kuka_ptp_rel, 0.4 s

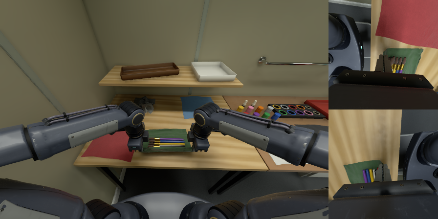R joints -13 3 14 118 -20 70 -55, 315 -143 69, 0 0 -100, -100 0 0, 2. L joints -19 6 15 116 -19 71 -48, 312 109 77, 0 0 -100, 100 0 0, 2. Torso joints 310. Base. Head 0 42. Camera 55 0 550, 74 0 -67, 0 -100 0

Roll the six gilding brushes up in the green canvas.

R: PTP_REL {A1 -0.01, A2 0.00, A3 0.03, A4 0.06, A5 0.34, A6 0.37, A7 -0.07}
R: GRIP(4.4)
L: PTP_REL {A1 0.00, A2 0.03, A3 0.04, A4 0.23, A5 0.36, A6 0.17, A7 0.00}
L: GRIP(4.5)
